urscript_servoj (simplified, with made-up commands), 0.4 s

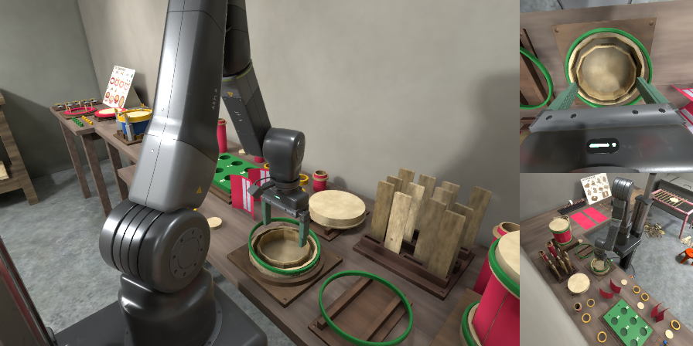R joints -20 33 118 0 29 19, 386 51 939, 0 0 -100, -2 100 0, 110. Torso joints 536. Base. Camera -60 -371 1401, 59 67 -44, 74 -67 -2
servoj([-0.3502, 0.5831, 2.0593, 0.0077, 0.4979, 0.3268])
rq_move(0)
set_torso([0.536])
set_base([0.000, 0.000, 0.0000])

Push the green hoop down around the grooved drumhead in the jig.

servoj([-0.4431, 0.5902, 2.0364, -0.0028, 0.5109, -0.2170])
